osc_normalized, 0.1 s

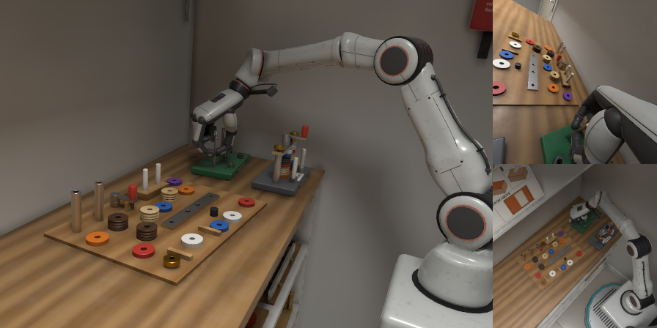R 716 -55 917, -1 1 -100, 60 80 0, 0, tips 16 46 155, 28 69 153, 9 64 90, -15 61 80, -31 59 72. Base. Camera 168 930 1276, 39 -87 -31, -90 -43 9

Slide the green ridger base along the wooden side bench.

[0.002, 0.012, 0.000, -0.005, 0.000, 0.027, 1.00, 0.000, 0.000, 0.000, 0.000, 0.000, 0.000, 0.000, 0.000, 0.000, 0.000, 0.000, 0.000, 0.000, 0.000, 0.000, 0.000, 0.000, 0.000]
